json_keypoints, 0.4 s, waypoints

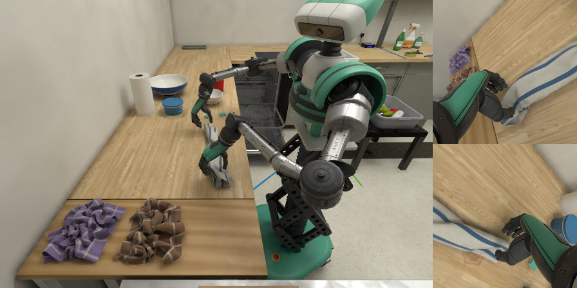R 478 -174 972, -39 -3 -92, 92 6 -39, 45, tips 15 17 124, 21 77 125, 4 77 125, -12 77 121, -28 79 109. L 417 169 967, -15 0 -99, -99 -1 15, 50, tips 15 -14 124, 21 -79 125, 4 -80 125, -12 -79 122, -28 -82 109. Base. Camera 397 856 1557, 2 -82 -57, -100 -2 -1
{"right": {"points": [525.3, -170.9, 1082.7, 448.5, -176.1, 985.1, 508.4, -172.3, 959.5], "thumb": [15.1, 16.8, 124.0], "index": [20.8, 76.9, 125.2], "middle": [4.0, 77.2, 125.1], "ring": [-12.3, 77.0, 121.3], "little": [-27.8, 79.3, 109.5]}, "left": {"points": [435.0, 169.0, 1085.6, 381.9, 168.8, 972.4, 451.5, 169.6, 961.7], "thumb": [14.9, -14.1, 124.1], "index": [20.9, -79.3, 125.0], "middle": [4.2, -79.5, 125.2], "ring": [-12.2, -79.5, 121.5], "little": [-27.9, -81.8, 109.0]}, "base": [0.0, 0.0, 0.000]}

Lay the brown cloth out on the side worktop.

{"right": {"points": [510.8, -161.5, 1168.3, 466.7, -164.6, 1052.1, 531.1, -160.7, 1045.7], "thumb": [15.1, 17.0, 124.0], "index": [20.9, 77.6, 125.2], "middle": [4.2, 77.4, 125.0], "ring": [-12.3, 76.4, 121.4], "little": [-27.7, 79.6, 109.5]}, "left": {"points": [450.1, 218.3, 1160.1, 409.2, 218.0, 1042.0, 479.2, 218.8, 1038.5], "thumb": [15.1, -14.2, 124.0], "index": [20.9, -79.4, 124.9], "middle": [4.1, -79.6, 124.7], "ring": [-12.1, -79.5, 121.5], "little": [-27.9, -81.8, 108.9]}}
